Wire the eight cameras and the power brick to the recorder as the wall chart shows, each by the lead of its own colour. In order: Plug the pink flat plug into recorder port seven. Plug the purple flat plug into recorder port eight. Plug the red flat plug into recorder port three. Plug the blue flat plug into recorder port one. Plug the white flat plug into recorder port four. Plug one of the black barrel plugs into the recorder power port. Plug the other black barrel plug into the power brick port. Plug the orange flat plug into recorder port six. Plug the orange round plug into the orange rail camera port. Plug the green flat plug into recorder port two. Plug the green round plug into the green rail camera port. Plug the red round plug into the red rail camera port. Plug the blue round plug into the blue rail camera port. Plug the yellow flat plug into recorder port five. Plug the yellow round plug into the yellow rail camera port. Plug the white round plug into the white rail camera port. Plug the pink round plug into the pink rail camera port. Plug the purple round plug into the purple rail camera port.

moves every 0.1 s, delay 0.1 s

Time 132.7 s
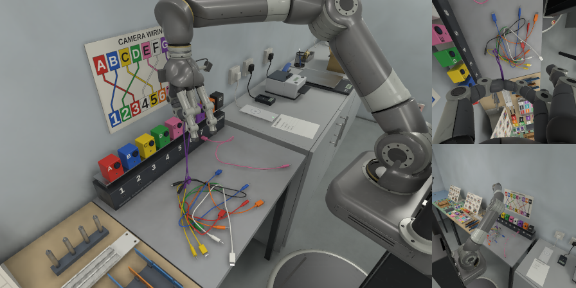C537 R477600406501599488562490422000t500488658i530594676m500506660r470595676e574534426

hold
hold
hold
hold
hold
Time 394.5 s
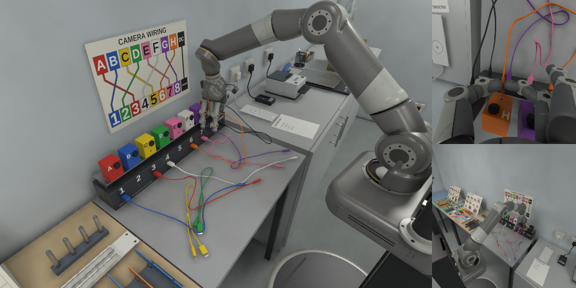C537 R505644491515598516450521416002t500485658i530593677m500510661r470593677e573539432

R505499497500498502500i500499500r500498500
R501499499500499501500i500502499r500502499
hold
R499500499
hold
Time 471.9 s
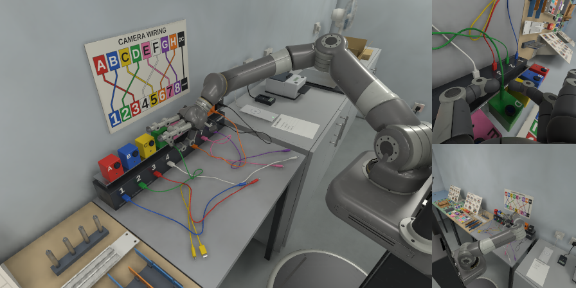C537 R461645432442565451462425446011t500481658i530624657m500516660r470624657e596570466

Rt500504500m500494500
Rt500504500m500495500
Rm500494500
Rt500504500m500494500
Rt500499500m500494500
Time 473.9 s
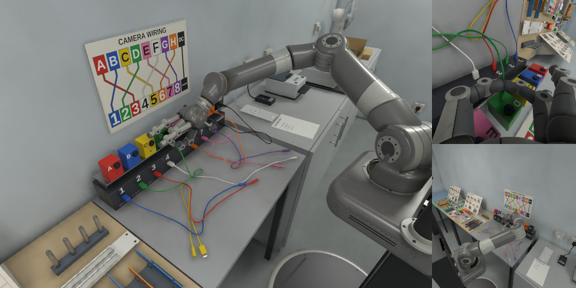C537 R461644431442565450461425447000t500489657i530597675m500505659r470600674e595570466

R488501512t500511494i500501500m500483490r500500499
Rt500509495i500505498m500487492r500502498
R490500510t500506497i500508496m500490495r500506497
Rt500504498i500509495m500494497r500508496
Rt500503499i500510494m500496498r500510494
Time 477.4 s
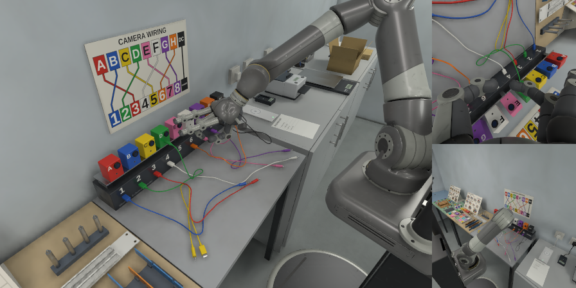C537 R493636430442581492425443466020t500477657i530625657m500521660r470625657e615524435

R530506492503521488500e487465437
R530509492502524487500e484474441
R530513492502526486500e484484455
R531517492501527485500e483494476
R532521493499529484500e480500491
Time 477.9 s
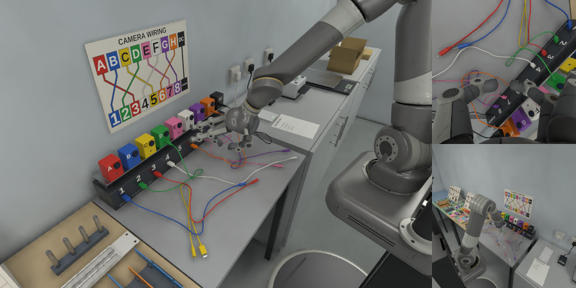C537 R513644426469593518406467509021t500477657i530625657m500521660r470625657e608512409

R534527494496531484500e476506503
R536532492495532484500e474511514
R537535492494529485500e475514520
R536536493493525487500
R527532494494517491500
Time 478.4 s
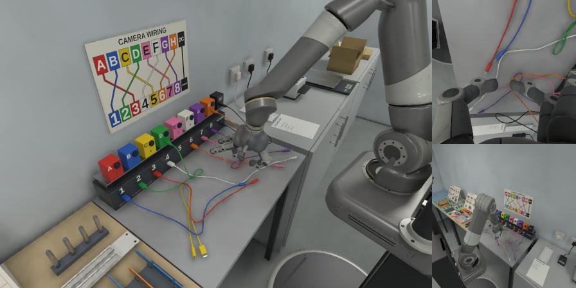C537 R532660423502599516418492557021t500477657i530625657m500521660r470625657e596517415

R516525496497509496500
R508517498
R503511499
R501505500500500499500
hold
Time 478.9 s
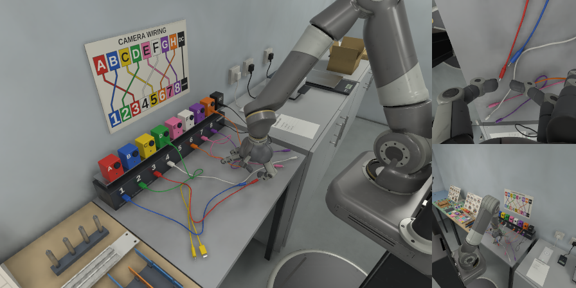C537 R536669422507599513423497564021t500477657i530625657m500521660r470625657e591521420

hold
R500502499502505503500
R500505499505510505500
R500505499506511506500
R500505499506512506500
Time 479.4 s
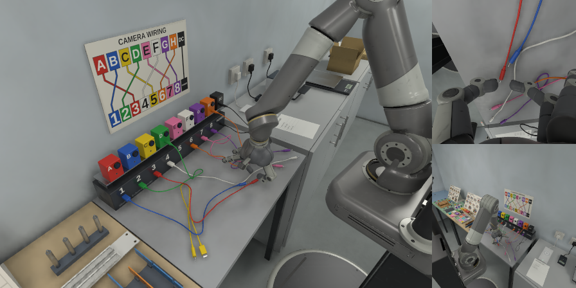C537 R536670422503598518432489572021t500477657i530625657m500521660r470625657e589520416

R501505499506512506500
R500505499506510505500
R500509499504506503500
R500513499
R500513500
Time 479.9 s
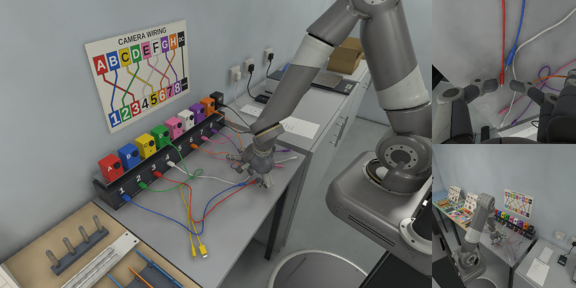C537 R536675421499597525445478580021t500477657i530625657m500521660r470625657e583521411

R500510500
R500508500
R501506500e495505505
R500504500
Rt500505501m500495500
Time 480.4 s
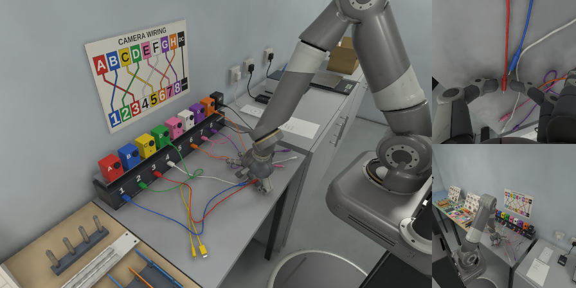C537 R536679421500597525444479580020t500478656i530625657m500521660r470625657e580523413

R500503501
Rm500495500
Rt500504501m500495500
Rt500504501m500495500
Rm500495500
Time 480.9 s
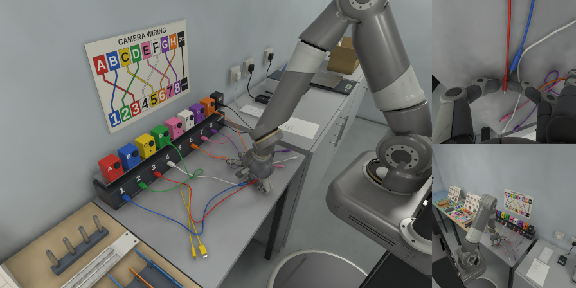C537 R537679421500597524444480580008t500482657i530625657m500514660r470625657e580523414

Rt500504501m500500499
Rt500504500m500501500
Rt500504500m500502500
Rt500504500
Rt500500499m500497499r500499500
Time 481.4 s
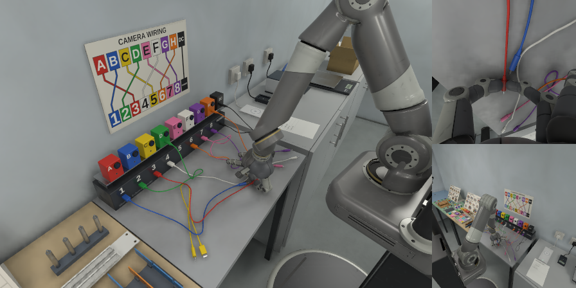C537 R537679421499597525444479580004t500487658i530625657m500514660r470625657e580523414

Rt500502498i500497502m500494497r500497503
R499499501i500495504m500492497r500494505
R500495500t500503499i500493506r500492506
R500491500t500504498i500492506m500492496r500494505
R500489500i500492506m500491496r500498502
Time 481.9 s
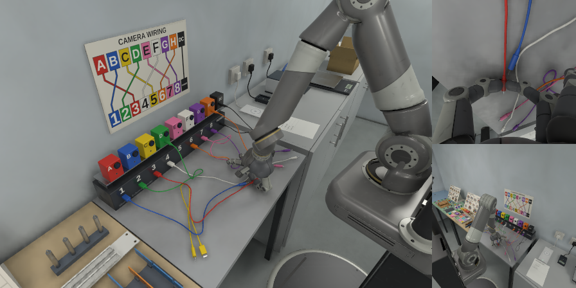C537 R536677421499597525444478580003t500486658i530618662m500512660r470614666e582522413

R500488500t500506497i500492506m500491495r500500499
R500487500t500504498i500492505m500493497r500498501
R500484500i500492505r500495503
R501483500i500492505r500492505
R501484500i500492505r500492505
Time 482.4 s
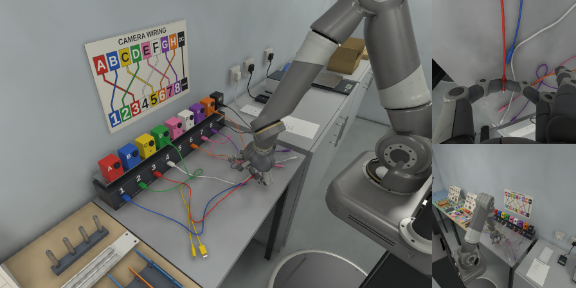C537 R536669421499597526444478580003t500485658i530606670m500512660r470610669e588517409

R500488500i500492505r500492505
R500492500i500493503r500492504
hold
hold
Ri500497501r500495502
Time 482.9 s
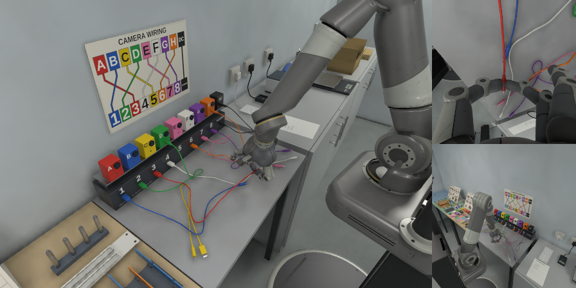C537 R537665421499597526444478580003t500485658i530597675m500512660r470599674e592516407

hold
R498497500500499500500t500506496i500500501m500490494r500498501
R496491498500497500500t500508496m500488493
R493485495500495500500t500508495i500501500
R490479492499492500500t500509495i500499500m500487492r500499500
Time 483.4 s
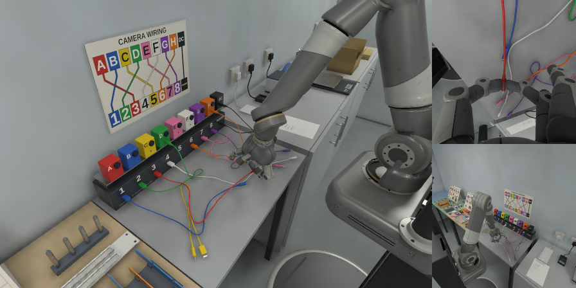C537 R535661420498597526441478578003t500486658i530597676m500512660r470596676e594514405

R486474490499489501500
R481472486499486501500t500510494i500499500m500484490
R477472483499481501500t500512493m500482489
R473474482500477502500t500514492m500479487
R470476480500475502500t500515491m500477485
